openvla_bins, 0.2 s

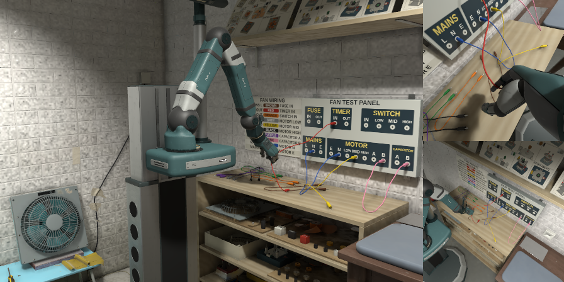R 256 79 1726, 1 54 84, 77 54 -35, 21, tips 15 22 124, 15 72 126, 7 44 74. Base. Camera 457, -1 -99 -14

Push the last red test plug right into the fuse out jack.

129 120 118 128 132 128 55 128 128 128 128 128 128 128 128 128 128 128 128
